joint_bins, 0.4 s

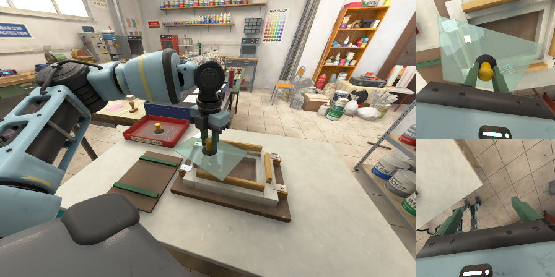R joints 4 123 37 112 121 -86 38, 429 -349 197, 0 0 -100, 0 -100 0, 110. L joints 143 50 -102 106 107 -92 50, 487 251 148, 0 -1 -100, -8 -100 1, 30. Torso joints 389. Base. Camera 193 50 428, 66 46 -59, 57 -82 0

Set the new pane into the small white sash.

128 128 128 128 128 128 128 255 127 94 121 97 133 137 184 0 128 128 128 128
